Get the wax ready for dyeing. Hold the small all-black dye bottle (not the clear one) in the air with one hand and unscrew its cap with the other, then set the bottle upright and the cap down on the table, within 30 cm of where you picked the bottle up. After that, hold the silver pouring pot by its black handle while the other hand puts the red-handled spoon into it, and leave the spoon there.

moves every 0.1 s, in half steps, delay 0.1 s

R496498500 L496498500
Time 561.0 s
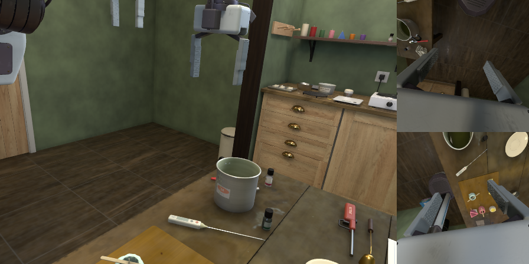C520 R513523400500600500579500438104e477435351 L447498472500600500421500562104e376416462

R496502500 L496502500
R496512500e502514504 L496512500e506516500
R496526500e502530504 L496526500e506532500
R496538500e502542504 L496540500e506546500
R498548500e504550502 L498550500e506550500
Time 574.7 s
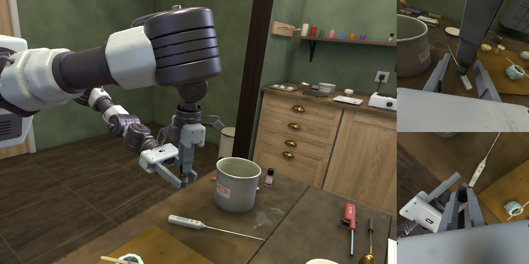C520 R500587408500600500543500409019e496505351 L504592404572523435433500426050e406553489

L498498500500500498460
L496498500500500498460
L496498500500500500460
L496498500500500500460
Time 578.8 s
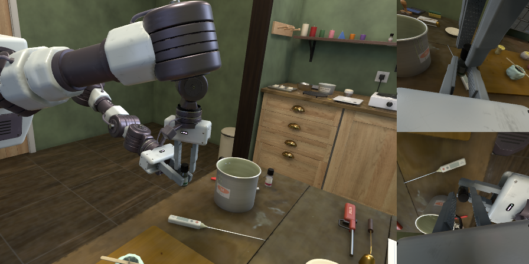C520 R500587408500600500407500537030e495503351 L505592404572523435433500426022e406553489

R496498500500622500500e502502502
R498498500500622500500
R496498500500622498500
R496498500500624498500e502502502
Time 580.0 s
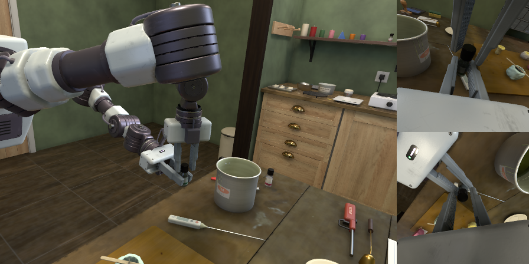C520 R500587408500600500596500527030e496504351 L505592404572523435433500426022e406553489

R496498500500622498500
R496498500500622500500
R496498500500620500500e502502500
R498498500500602500500
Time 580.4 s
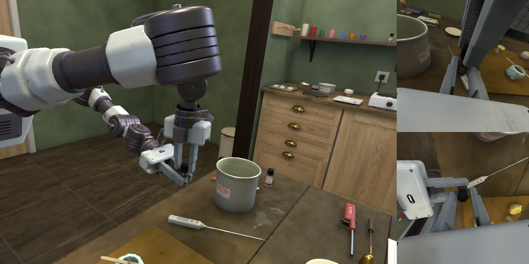C520 R500587408500600500585499447030e496505351 L504592404572523435433500426022e406553489

R498498500500578500500
R496498500502546500500
hold
hold
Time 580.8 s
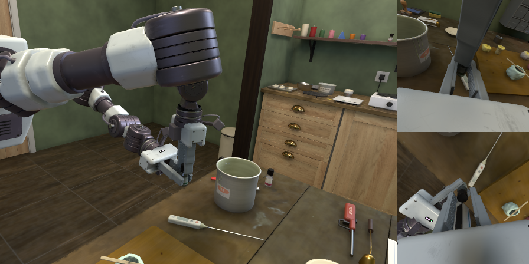C520 R500587408500600500544500410030e496505351 L505592404572523435433500426022e406553489

R498498500500500500470
hold
hold
hold
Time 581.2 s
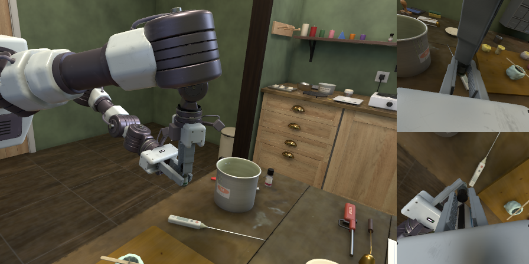C520 R500587408500600500542500409022e496505351 L504592404572523435433500426022e406553489

hold
hold
hold
hold
R496496498498470498500e500492504
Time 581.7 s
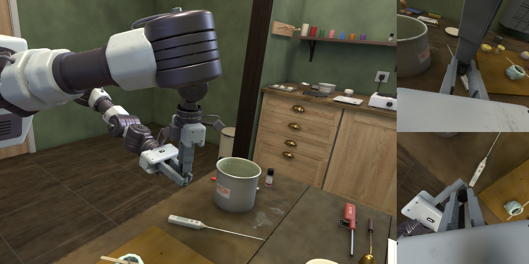C520 R500587408500600500542500409019e496506351 L505592404572523435433500426022e406553489

R496496498498436498500
R496496500500406500500
R498498500500390500500e498494502
R498496498498382500500
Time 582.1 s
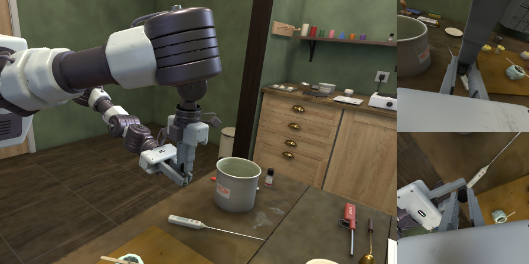C520 R500587408500600500572500431019e496505351 L504592404572523435433500426022e406553489

R498496498498380500500
R496496498498378500500
R498496498500376500500e500498502
R498496498500378500500
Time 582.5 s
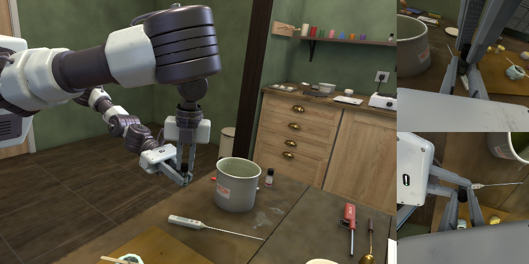C520 R500587408500600500600500505019e496504351 L505592404572523435433500425022e406553489

R498496498498378500500
R496496498498378498500e500496506
R496496498498378498500
R496496498500378500500
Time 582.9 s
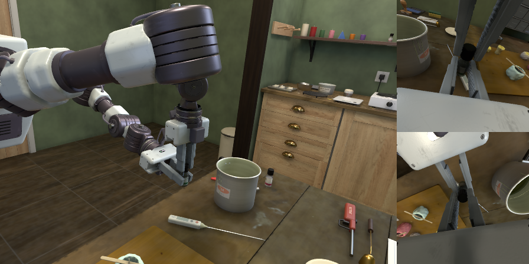C520 R500587408500600500563500578019e495504351 L505592404572523435433500426022e406553489

R498496498498376500500e500494504
R498496498498378500500
R498494500498378500500
R498494500498378500500e500492502
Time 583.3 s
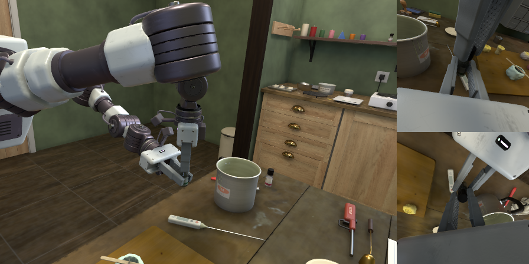C520 R500587408500600500486500599019e495503351 L505592404572523435433500426022e406553489

R498494498498378500500
R498492498498378500500
R496492498498380500500e500494504
R498492500500398500500e498492502
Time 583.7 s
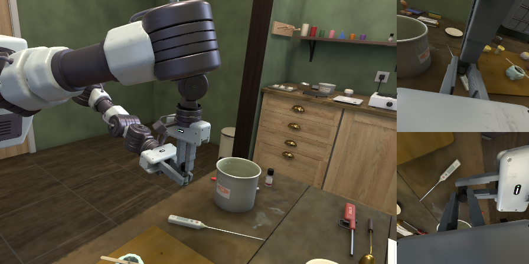C520 R500586408500600500417500556019e495503351 L505591404573523435433500425022e406553489

R496494500500422500500
R496496500500456498500
hold
R498498500500496500500
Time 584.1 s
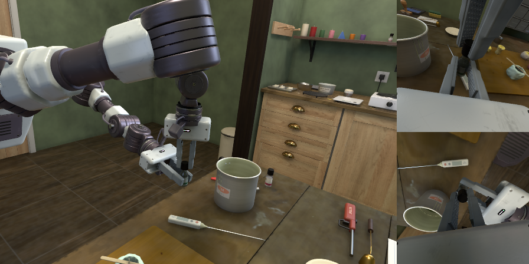C520 R500585408500600500400500504019e495502351 L505592404573523435433500425022e406553489

hold
hold
hold
hold
R496498498
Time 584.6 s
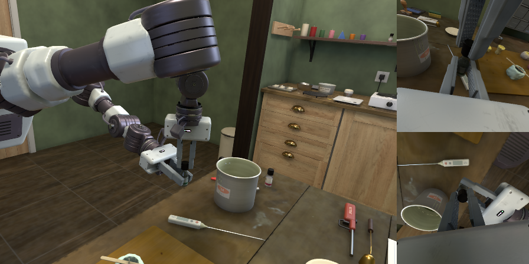C520 R500586408500600500400500502019e495502351 L505592404573523435433500425022e406553489

hold
R496498498
hold
hold
R496484498 L494508500
